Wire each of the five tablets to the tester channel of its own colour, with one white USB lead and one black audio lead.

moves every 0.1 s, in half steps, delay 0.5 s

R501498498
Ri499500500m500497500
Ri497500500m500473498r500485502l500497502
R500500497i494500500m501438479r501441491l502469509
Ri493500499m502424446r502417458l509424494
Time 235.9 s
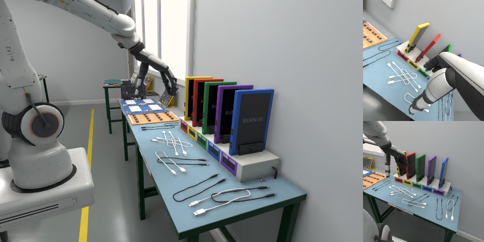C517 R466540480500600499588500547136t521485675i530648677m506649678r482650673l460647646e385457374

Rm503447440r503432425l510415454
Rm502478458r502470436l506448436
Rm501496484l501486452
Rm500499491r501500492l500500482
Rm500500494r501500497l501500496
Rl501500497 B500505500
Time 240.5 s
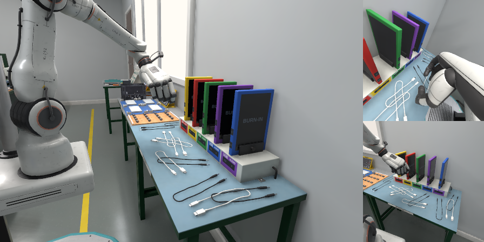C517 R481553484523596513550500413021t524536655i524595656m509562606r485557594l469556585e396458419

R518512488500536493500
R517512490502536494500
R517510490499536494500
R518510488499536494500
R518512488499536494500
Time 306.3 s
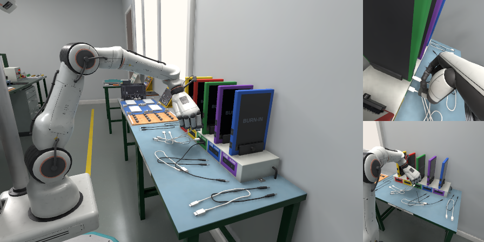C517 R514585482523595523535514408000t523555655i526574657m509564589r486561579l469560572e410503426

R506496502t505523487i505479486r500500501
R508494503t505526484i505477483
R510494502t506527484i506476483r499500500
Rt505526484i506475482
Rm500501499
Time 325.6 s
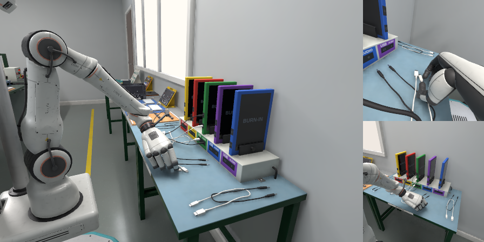C517 R491611433541591494530481406005t525547655i525585657m509561605r486557594l469555585e392496408

R497502476
R499500484
R499500492t498503499
hold
hold
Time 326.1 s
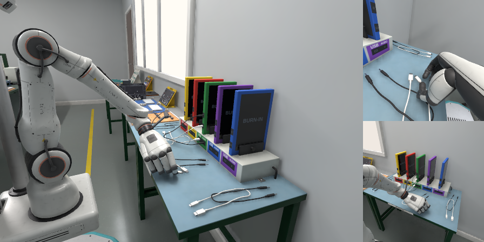C517 R490611425541591495530481406004t525548655i525585657m509561605r486557594l469555585e388496404

Rt498503500
R500490500500504500500
R500476500502510501500
R502466501502518501500t500501500
R502470504502528504500t501498500
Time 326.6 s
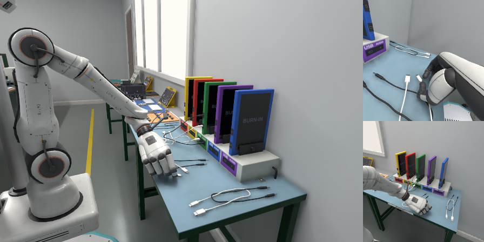C517 R489611422541591494529481406003t525549654i525585657m509561605r486557594l469555585e387496403

R504474508504534505500
R506478509507536505500t501498500
R506480512507536505500
R507482515505536503500
R507484517505536503500
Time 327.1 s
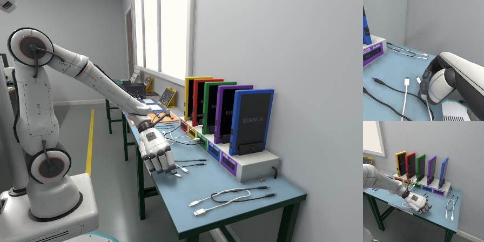C517 R489605422538592490517483403001t523551654i525585657m509561605r486557594l469555585e389496404

R508488520506534502500
R509492521506534502500
R509496521506536502500
R509498521506534502500
R509500521507534500500
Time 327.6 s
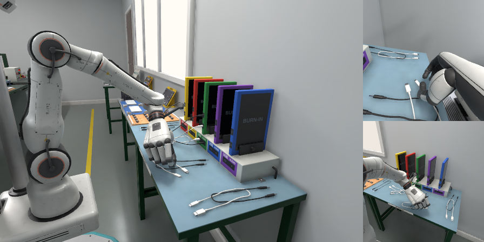C517 R490600425531594484487488402003t524549654i525585657m509561605r486557594l469555585e399498412

R509500521507534500500
R511500520507534500500
R509502521508536499500
R509504519508534499500
R507506515506530499500
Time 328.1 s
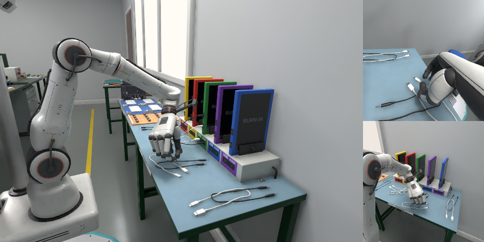C517 R492599431524595480455492411003t524549654i525585657m509561605r486557594l469555585e412502420

R505508511506524499500
R502508504504516498500
hold
R498498499503502500500
hold
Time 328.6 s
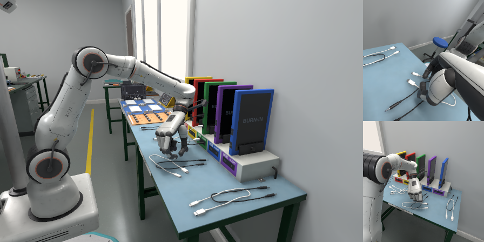C517 R494600437517596479428498430003t524549654i525585657m509561605r486557594l469555585e422507425

hold
R515504476500498500500t500497500i500503499
R527514455
R522532462t500497500
R509544484
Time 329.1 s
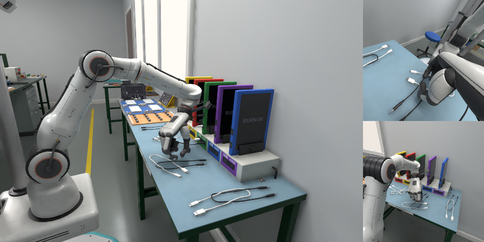C517 R495601438516597479421500439003t524549654i525585657m509561605r486557594l469555585e424508425

R501538496
R498526499
R497512500
hold
hold
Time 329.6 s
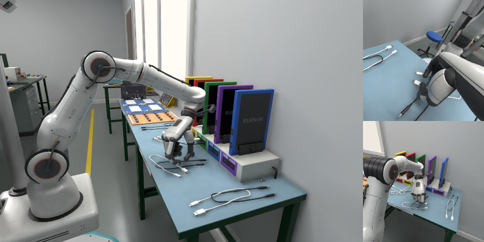C517 R499606432515597480422499438007t524546654i525588656m509561605r486557594l469555585e427510424

hold
hold
hold
R500500497
R500502497
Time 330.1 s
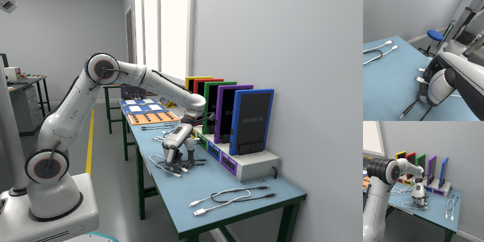C517 R499611432516597479422500438008t524546654i525588656m509561605r486557594l469555585e428510424

R498502499
R494502505
R490502510
R489502512
R490502510
hold
R496500502
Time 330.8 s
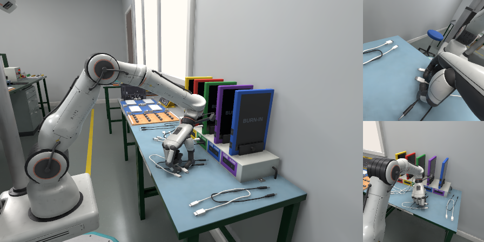C517 R499612432516597480422500438008t524546654i525588656m509561605r486557594l469555585e428510425

hold
Rt499499501i500500501
hold
R496502499
hold
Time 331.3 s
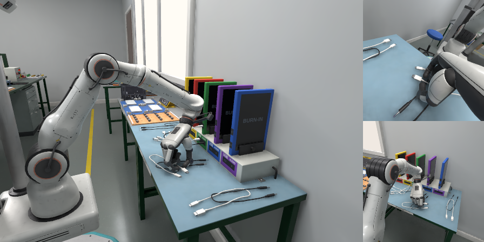C517 R497612434516597479422500438007t525546654i525588656m509561605r486557594l469555585e427510425

R497502500t498499501i499501500
R497502500t499502500i500498500
Rt499505500i500495500
hold
Ri500495500
Rt499503500i500495500
hold
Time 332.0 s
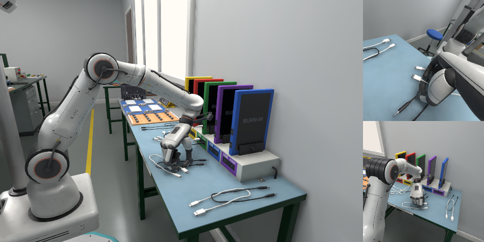C517 R497612434516597480422500438007t525546654i525587656m509561605r486557594l469555585e427510425

Rt499503500i500495500
Rt499504500i500495500
R497504498i501495500
Rt500504500i501495500
R497502498t500504500i501495499
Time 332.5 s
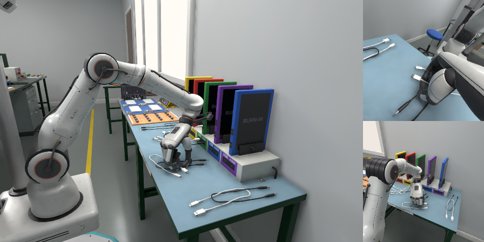C517 R497612435516597480422500438000t525550654i526580657m509561605r486557594l469555585e427510425

Rt499500500i499500500
Rt500504498i501496497m500501499r500500499l501501499
Ri501496498m500501497r500500497l501501497
Rm500500496r500500496l501501497
Rm500500496r500501496l500500497
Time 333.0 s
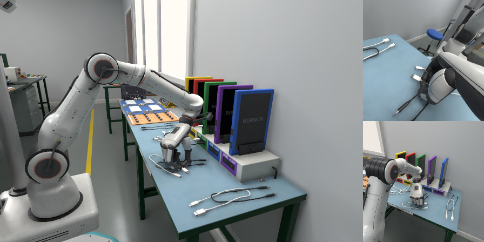C517 R497612435516597480422500438000t525553655i527574657m509561605r486557594l469555585e427510425

Rl500500498
hold
hold
R498488499500496500500
R500476497500492500500
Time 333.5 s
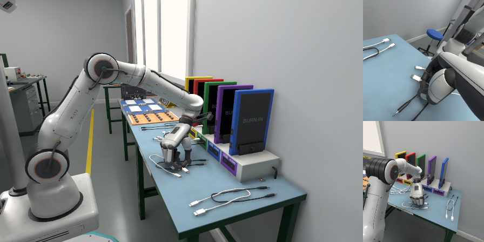C517 R497612435516597480422500438000t525553654i527574657m509562600r486558589l470556581e427510425

R502468497500482497500i500496498m500500499r499500499l500500499
R506470495498474496500m500500498r499500498
R513468495497468498500m500500497r500501497l500501498
R520470492497466498500
R526476491497464498500
R530482489498464496500l501500500
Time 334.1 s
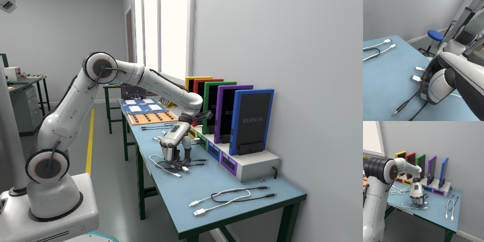C517 R497609435517597480424500434000t525553654i527574657m509562600r486558589l470556580e424508424

R532488489498464496500m500500501r500500501
R534490490496464495500
R534496490498464496500l501499501
R535498488499464494500m499500501r500499501
R536498487499464494500
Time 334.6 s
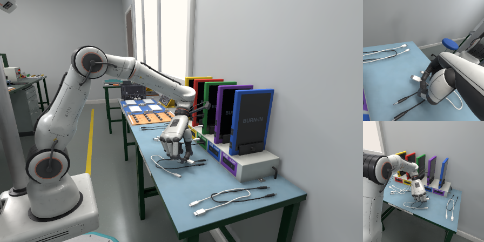C517 R503602433524596485449500414000t525553654i527573657m509562597r486559586l469557578e418505422

R535500488499464494500
R536502491499466494500
R537502492501464496500
R536504494501464496500
R533506494502464494500
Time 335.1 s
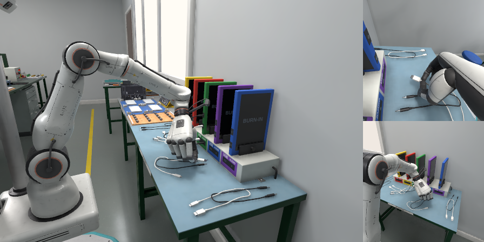C517 R514601431532595495485499401000t525553654i527573657m509562598r486558587l470556579e413502418

R531508497502466494500
R529510501501470496500
R525512503501480496500
R519512504501490496500
R510508502
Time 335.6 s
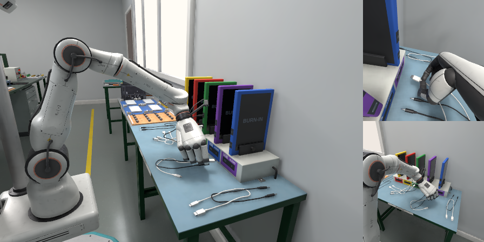C517 R523602430534594505516499401000t525553654i527573657m509562598r486558587l470556579e409500414

hold
hold
Rm500500499r499501498l500501499
Rm500500498l500501498
R503498495m500500497r499501498
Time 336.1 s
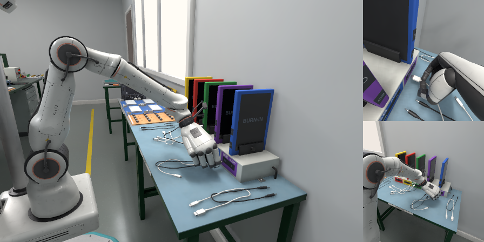C517 R530606431535593512535499406000t525553654i527573657m509562598r486558587l470556579e410500413

R507498493r500501498
R508498496
R507498500
R504496501
R502496501
R500494503
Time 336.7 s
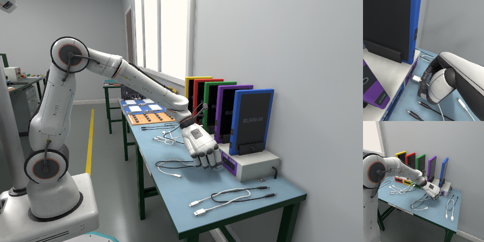C517 R532606430535593512535499406000t525553654i527573657m509562595r486559585l469557577e410500413

R500494503m500500501r500500501
R500494503
R500494503m500500502r500499502l501500501
R500494503m500500502
R500494503m500500502l501500501
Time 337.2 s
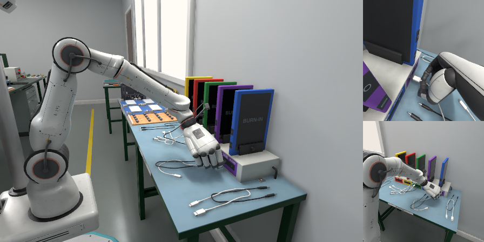C517 R532605431535593512535499406000t524553654i527573657m509562595r486559584l469557577e411500413

R503498500r500500501l500500501
R505502496
R505502496
hold
hold
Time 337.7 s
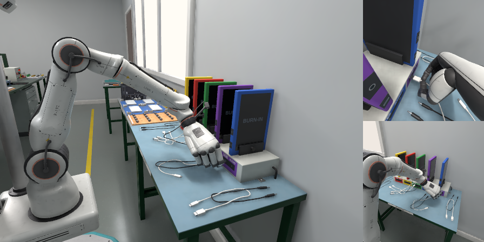C517 R532604431536593512535499406000t524553654i527574657m509562597r486558586l470557578e410500413

R497498500
R492498497
R491498499502498497500
R494498501503500492500
R496498502504500491500m500501500r500500499l501500499
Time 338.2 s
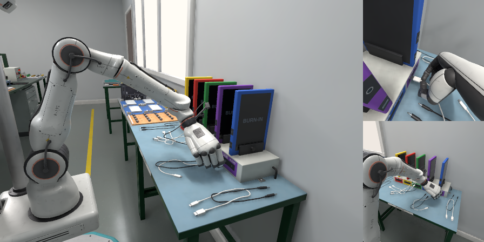C517 R533605430535593512535499406000t523553654i527573657m509562597r486558587l469557579e411500413

R496498502503500492500m500501499r500500498
Rm500501498l501500498
R498498499501500498500r499501498
hold
Rm500500499
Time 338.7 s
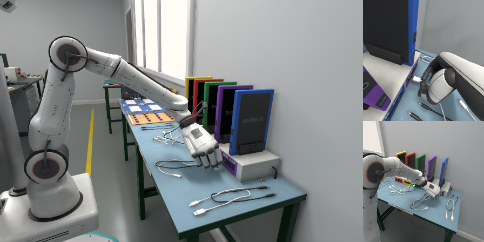C517 R532604431540591514535499406000t524553654i527573657m509562597r486558587l469557579e408500412

hold
R500498497t501504499
R502498497
R504498498
R504498501
R504498501
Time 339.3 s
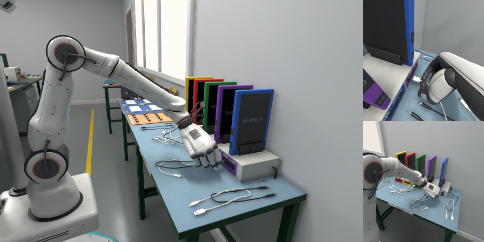C517 R532604431541590515535499406000t524553654i527573657m509563595r486559585l470557577e407499412

R502498501
R502496501
hold
R502496501m500500501r500500501
Rm500500502l500500501
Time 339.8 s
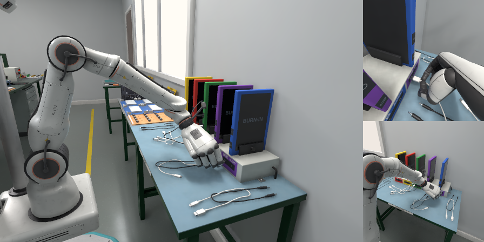C517 R533604431541590515535499406000t524553655i527573657m509563595r486559585l470557577e408500412

R502496501r500499502
R502496501m499500502l501500502
R503498500i501496498
R504500498m500500502r500500501
R505502496
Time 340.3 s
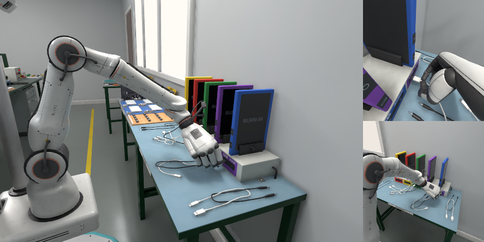C517 R533604431541590515535499406000t524553655i527573657m510563596r486559585l470557577e408499412

R507502497
hold
hold
hold
R498496499
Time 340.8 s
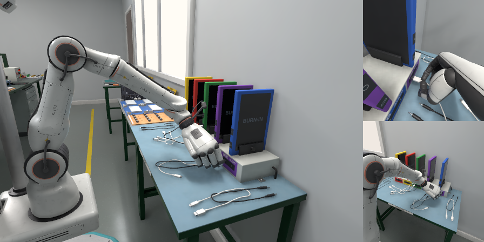C517 R533604431541590515535499406000t523553655i527573657m509562598r486558587l470557579e408500412

R492498497
R493502495
R496506495
R498504496m500500499r500500499l500500499
Rm500500498r500501498l500500498
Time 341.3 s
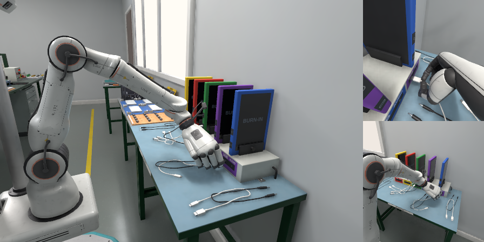C517 R533604430542590515535499406000t523553655i527573657m509562598r486558587l470557579e408499412

Rm500500497
Rr500501498
hold
R500498500506500495500
R500500500511500491500
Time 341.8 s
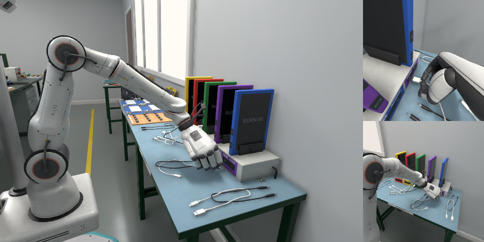C517 R532605430541590515535499406000t523553655i527573657m509562597r486559586l469557578e408499412

R497500498511500491500
R498498499509500494500
R502498501505500496500
R504498501
R504498501
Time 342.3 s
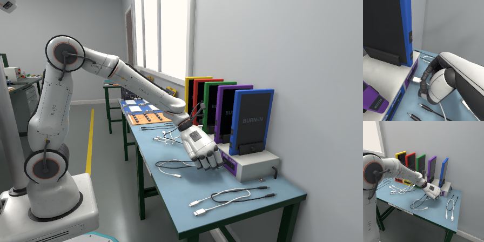C517 R533605430544588518535502406000t523553655i527573657m509562595r486559585l469557577e407499411

hold
R502496501t502504498
R500494503
R502494504m500500501r500499501
R500494503m500500502l501500501
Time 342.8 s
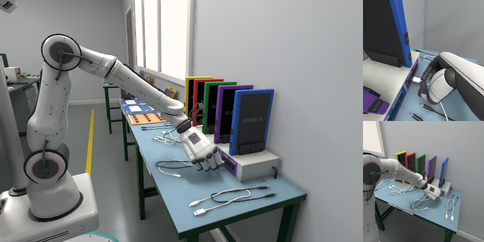C517 R533605430547585522535505406000t523553655i527573657m509562595r486559585l469557577e406499410

R500494503t502505498
R500494503t502506498i501495497
R503496502i501494497
R504500501t502506497m500500499l500500499
Rt502507497i501493496m500500498r499501499
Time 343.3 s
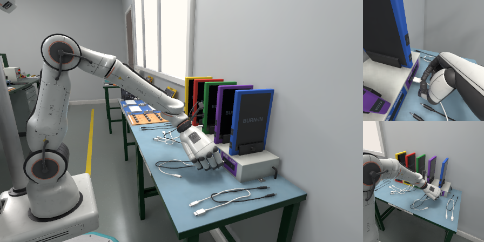C517 R533604431547585522535505406000t523553654i527573657m509562596r486558585l469557577e405499410

R504500501t502508497i501492496l500501499
Rm500500498r500501498l501501499
hold
Rt503510496i502491495m500501498r500501498l501500498
R497500500
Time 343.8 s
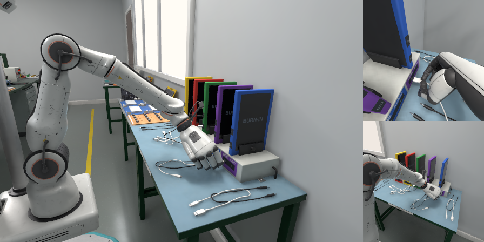C517 R533604431547585522535505406000t523554654i527573657m510562596r486559585l469557577e405499410

R492500497t503511495i502490494m500501498r499501498l500501498
R492500497m500500497r500501498
Rt502507497i501493496m500500497r500501497l500501498
Rt502506497i501494496
R498498499m499501498
hold
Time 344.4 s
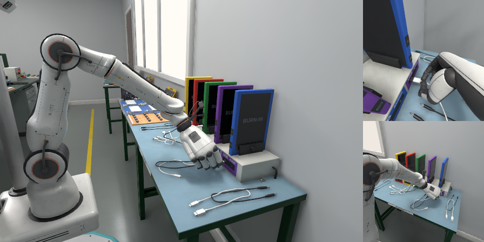C517 R533604431547585522535505407000t523554655i527573657m510563593r486560583l470558575e405498410

R498496499i501494497
R500494500
R501494498
R501496498
R500496500
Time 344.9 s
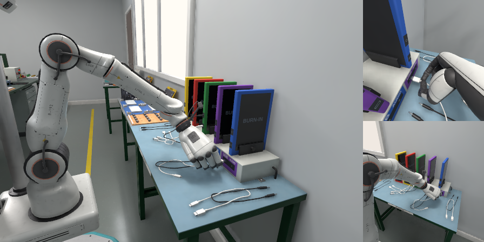C517 R532604430547585522535505407000t523554655i527573657m509564589r486561580l469559573e404498410

R502498501
R504498501
hold
R504498501
R506498502t502508497i501493496
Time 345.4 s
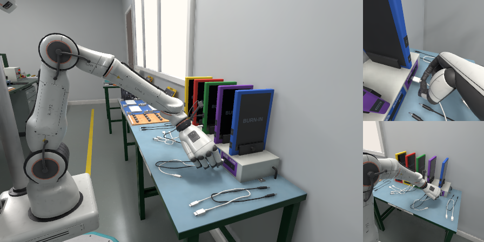C517 R532603430547585522535505406000t523554655i527573657m509564589r486561580l469559573e404498410

Rt503509496i502491495
Rt503510495i502490494
Rt503511495i502489494
Rt504513494i503488492
hold
